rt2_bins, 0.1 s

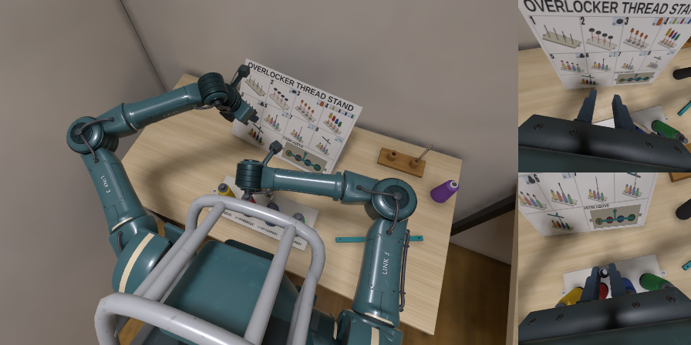R 397 106 197, 46 -1 -89, 0 -100 1, 17. L 528 221 271, 43 -19 -88, -41 -91 0, 29. Base. Camera 70 -53 963, 38 22 -90, 41 -91 -5

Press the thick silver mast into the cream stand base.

0 127 128 127 128 128 128 254 128 128 128 128 128 128 188 128 128 128
